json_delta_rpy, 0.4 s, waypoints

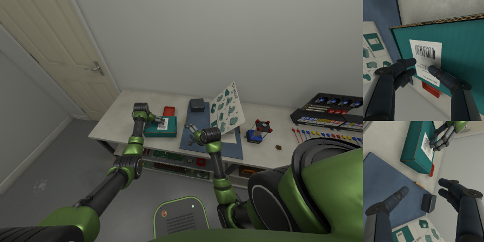R 526 -159 165, 80 33 -50, 46 20 87, 60, tips 0 -39 145, 12 38 146, -12 38 147. L 693 25 98, 4 -64 -77, 39 72 -58, 24, tips 0 18 143, 12 -23 147, -12 -23 147. Base. Head -12 52. Camera 106 -15 843, 60 -13 -79, -21 -98 0

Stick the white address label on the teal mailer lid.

{"right": {"position": {"x": 0.0, "y": -0.6, "z": -0.1}, "rotation": {"roll": 0.0, "pitch": 0.1, "yaw": 0.0}, "grip": 0.48, "thumb": {"thumb_x": 0.0, "thumb_y": -0.3, "thumb_z": 0.0}, "index": {"index_x": 0.0, "index_y": 0.4, "index_z": 0.0}, "middle": {"middle_x": 0.0, "middle_y": 0.4, "middle_z": 0.0}}, "left": {"position": {"x": -32.3, "y": 3.9, "z": 16.8}, "rotation": {"roll": -0.1, "pitch": 0.3, "yaw": -0.2}, "grip": 0.26, "thumb": {"thumb_x": 0.0, "thumb_y": 8.7, "thumb_z": 3.1}, "index": {"index_x": 0.0, "index_y": -0.3, "index_z": 0.1}, "middle": {"middle_x": 0.0, "middle_y": -0.7, "middle_z": 0.3}}, "base": {"forward": -0.2, "left": 0.1, "turn_left": 0.0}, "head": {"pan": 0.1, "tilt": 0.1}}
